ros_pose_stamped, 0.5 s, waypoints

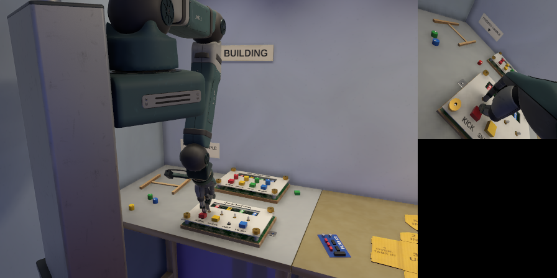R 338 206 60, 0 1 -100, 83 55 0, 0, tips 15 39 122, 15 63 126, 6 44 74. Base. Camera -223 -601 550, 56 79 -26, 81 -58 -1
pose: {position: {x: 0.3378, y: 0.2059, z: 0.0600}, orientation: {x: -0.472, y: -0.882, z: -0.003, w: 0.001}}
gripper: {position: 0.0000}
thumb: {thumb_x: 0.0154, thumb_y: 0.0385, thumb_z: 0.1222}
index: {index_x: 0.0153, index_y: 0.0627, index_z: 0.1256}
middle: {middle_x: 0.0063, middle_y: 0.0436, middle_z: 0.0743}
base: {forward: 0.0000, left: 0.0000, turn_left: 0.000}

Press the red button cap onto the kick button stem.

pose: {position: {x: 0.3355, y: 0.2041, z: 0.0547}, orientation: {x: -0.472, y: -0.882, z: -0.002, w: 0.007}}
gripper: {position: 0.0208}
thumb: {thumb_x: 0.0144, thumb_y: 0.0171, thumb_z: 0.1268}
index: {index_x: 0.0152, index_y: 0.0633, index_z: 0.1257}
middle: {middle_x: 0.0061, middle_y: 0.0431, middle_z: 0.0739}
base: {forward: -0.0002, left: 0.0000, turn_left: 0.001}
